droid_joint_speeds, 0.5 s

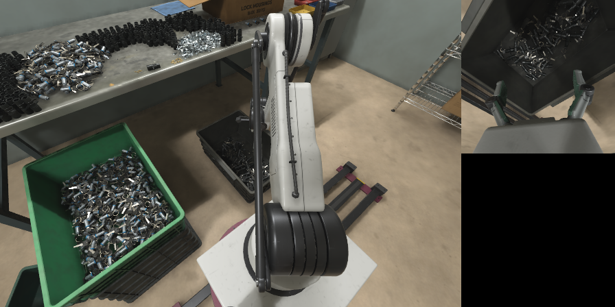R joints 37 65 160 0 90 -95, 546 -388 339, 0 0 -100, 85 -52 0, 126. Torso joints 15. Camera 39 156 1182, 48 -35 -80, -60 -80 0

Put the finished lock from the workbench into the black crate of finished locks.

done
